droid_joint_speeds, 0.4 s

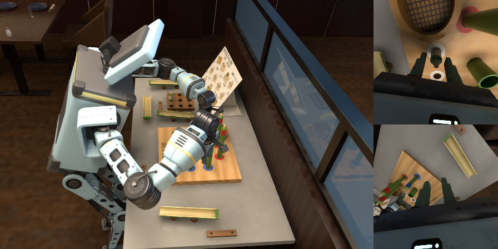R joints 112 75 -62 111 -80 105 -98, 431 -396 320, 14 11 -98, -68 -71 -18, 26. L joints 104 13 -92 75 83 -84 40, 547 40 78, 0 0 -100, -37 -93 0, 42. Torso joints 441. Base. Camera 134 -1195 1193, 19 74 -64, 98 -21 5

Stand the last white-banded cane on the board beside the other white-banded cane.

[0.00, 0.00, 0.00, 0.00, 0.00, 0.00, 0.01, 0.76, 0.12, 0.19, 0.11, 0.25, 0.08, -0.16, 0.04, 0.62, 0.000, 0.000, 0.000, 0.000]
